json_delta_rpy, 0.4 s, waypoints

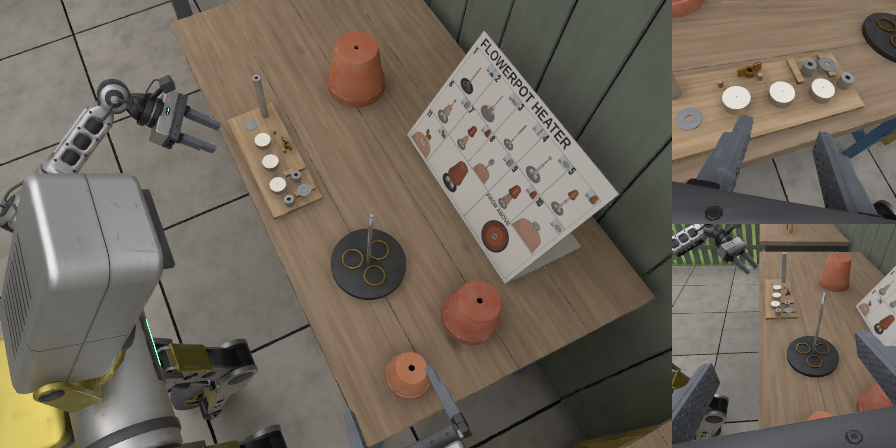R 381 -213 344, 8 93 -35, 97 1 25, 110. L 306 461 118, 71 -38 -60, -47 -88 0, 50. Base. Camera 290 -289 1079, 16 41 -90, 91 -42 -3

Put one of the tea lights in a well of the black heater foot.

{"right": {"position": {"x": 0.1, "y": -0.1, "z": 0.0}}, "left": {"position": {"x": 72.1, "y": -42.6, "z": -24.6}, "rotation": {"roll": 0.7, "pitch": 1.0, "yaw": 5.7}}, "base": {"forward": -0.2, "left": 0.0, "turn_left": 0.0}}
